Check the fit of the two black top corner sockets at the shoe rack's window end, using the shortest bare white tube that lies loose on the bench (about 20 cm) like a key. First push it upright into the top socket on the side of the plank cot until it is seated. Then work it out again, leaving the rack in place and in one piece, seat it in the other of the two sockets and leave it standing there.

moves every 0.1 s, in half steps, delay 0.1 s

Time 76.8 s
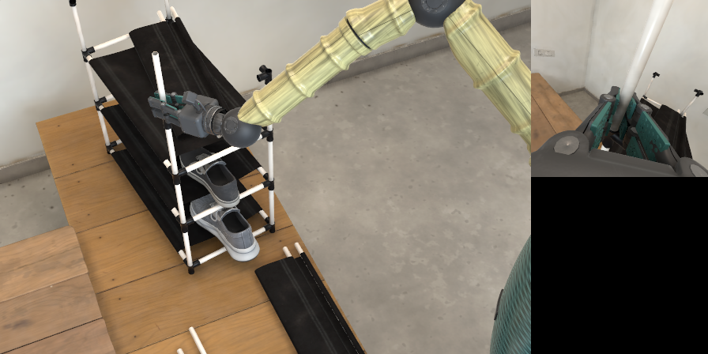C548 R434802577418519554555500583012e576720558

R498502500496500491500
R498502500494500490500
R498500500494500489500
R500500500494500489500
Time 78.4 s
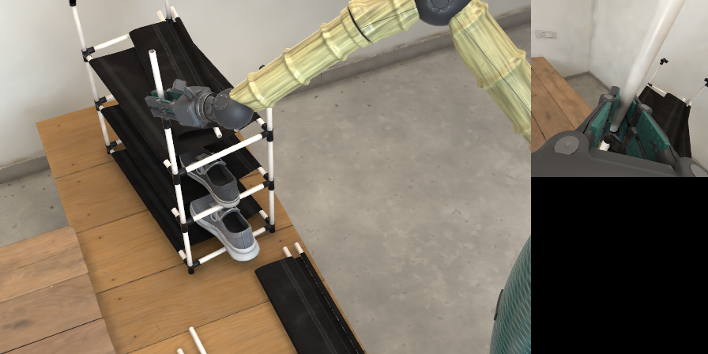C548 R433802578423538550554500584012e577714552

R502500500494500489500
R502500500492500488500e500490484
R500500500494500489500
R500500500494500489500
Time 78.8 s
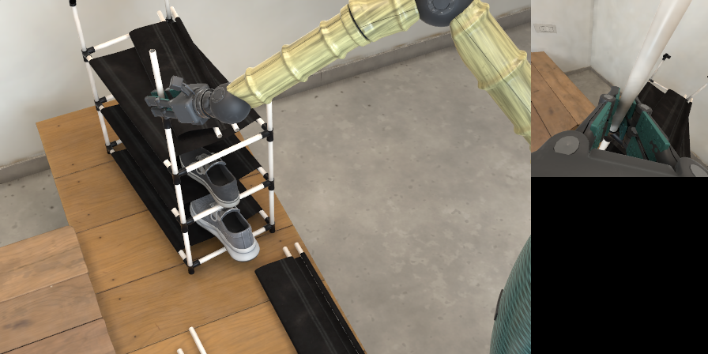C548 R433802578425544549555500584012e577713549

R500500498494502489500
R502500500494502490500
R502498500496500491500
hold
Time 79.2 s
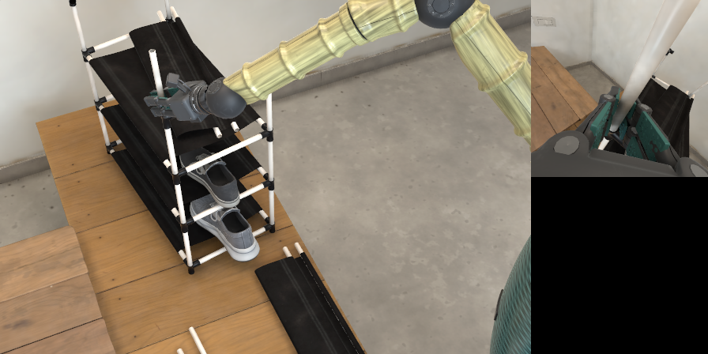C548 R432801578427549548555500583012e576711546

R502500498497500495500
hold
hold
hold
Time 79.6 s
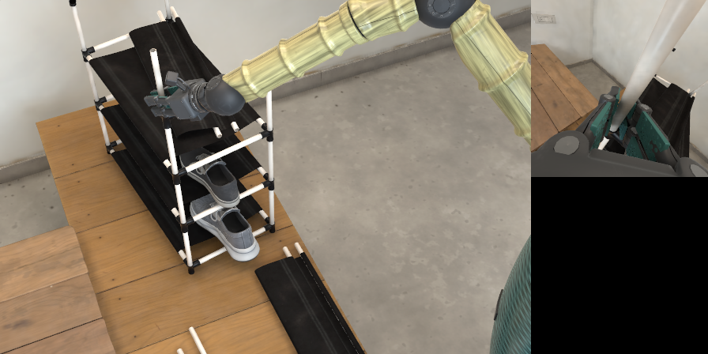C548 R432801578428551547555500584012e576711545

R503500497502500500500
R505500495503500503510
R505500497502500502508
hold
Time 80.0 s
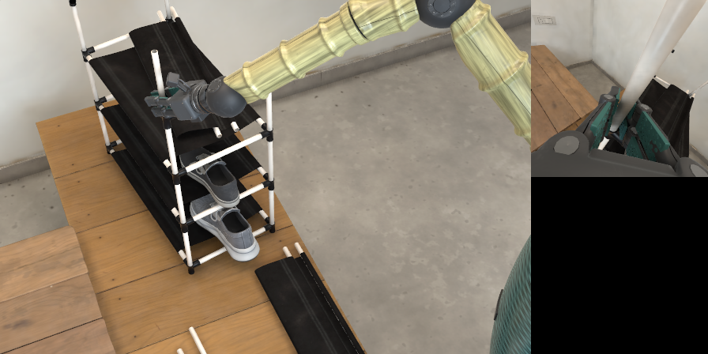C548 R433801577427549548555500584020e577711546

hold
R500500500502500500500
R502498498506500510500
R505494497512500519500
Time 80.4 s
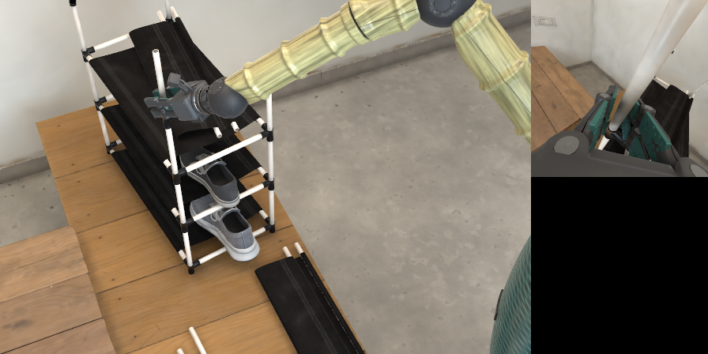C548 R433801578427548548555499584020e577711546

R509490498517500526500
R510488494520500531500
R510488490519500533500
R510488490519500533500
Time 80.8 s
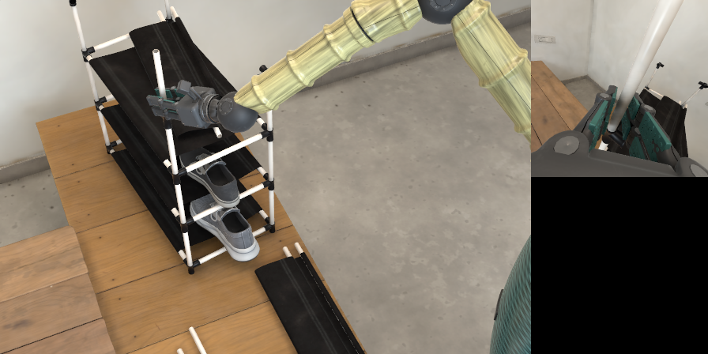C548 R435799577421530553555499583020e578714553

R510488492518500531500
R510490494517498526500
R508494493512498521500
R503496495509500514500
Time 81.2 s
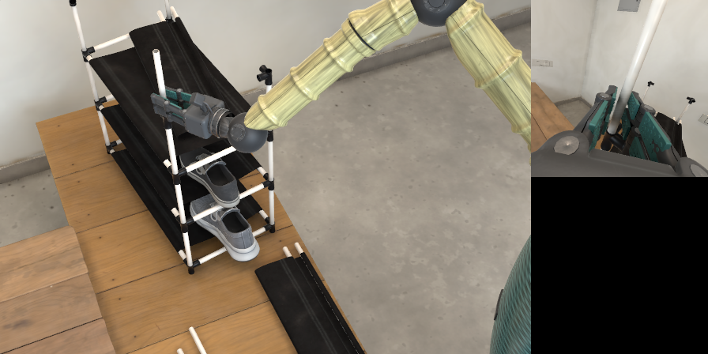C548 R437797575417503555555499583020e576720558

R501498496505500507500
hold
hold
R502500500500500500480
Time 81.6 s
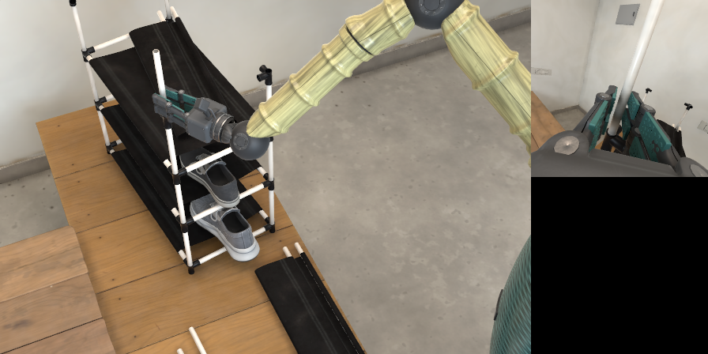C548 R437797575417498555555500583020e575721558

hold
hold
hold
hold
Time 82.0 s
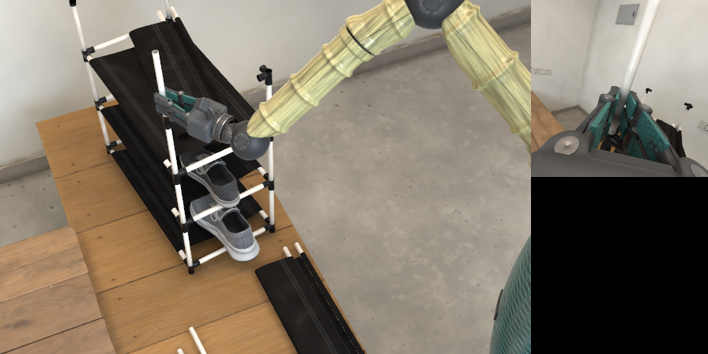C548 R437797575417498555555500583012e575721558

R500498498502500500500
hold
hold
R500498500
hold
hold
hold
R500496500
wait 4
R500494498502502500500
R500490498502504500500
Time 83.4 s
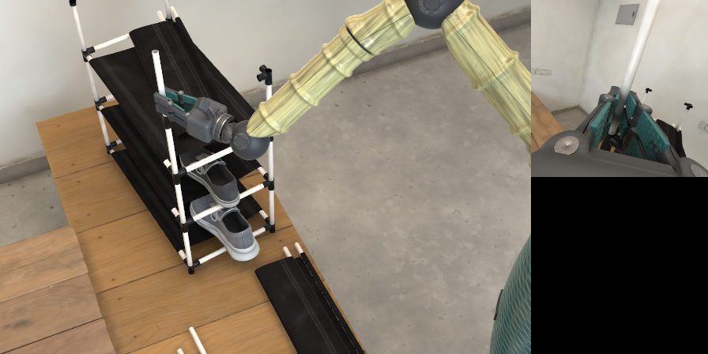C548 R437797575417498555555500583012e575721558

R500490498502506500500
R500488498502506500500
R500488498502506500500
R500486498502508500500
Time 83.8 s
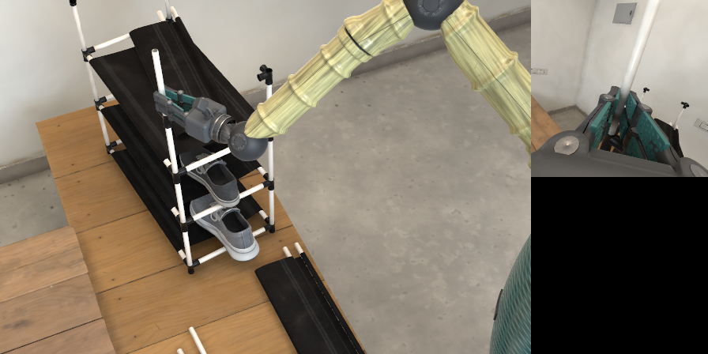C548 R437796575419498558558500581012e575720556

R501486496502508500500
R501488496500506500500
R503490497500506502500
R502494500
